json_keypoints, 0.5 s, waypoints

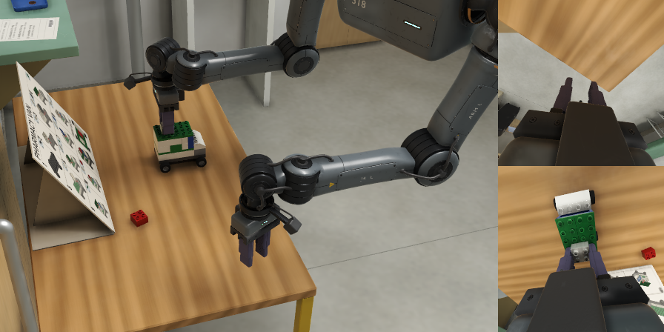R 291 -485 121, 1 0 -100, 46 89 0, 31. L 456 7 124, 0 0 -100, -100 2 0, 33. Base. Camera 1219 728 1183, -56 -55 -62, -72 70 3
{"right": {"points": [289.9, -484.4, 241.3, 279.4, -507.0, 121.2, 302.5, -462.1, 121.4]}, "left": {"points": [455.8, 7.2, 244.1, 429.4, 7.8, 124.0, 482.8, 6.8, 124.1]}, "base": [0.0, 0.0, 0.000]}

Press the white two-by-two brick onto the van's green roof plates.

{"right": {"points": [287.3, -481.4, 230.9, 278.9, -497.8, 110.8, 296.1, -464.6, 110.9]}, "left": {"points": [454.9, 8.5, 244.0, 428.4, 9.2, 124.0, 481.8, 8.2, 124.1]}, "base": [-0.1, -0.1, 0.000]}
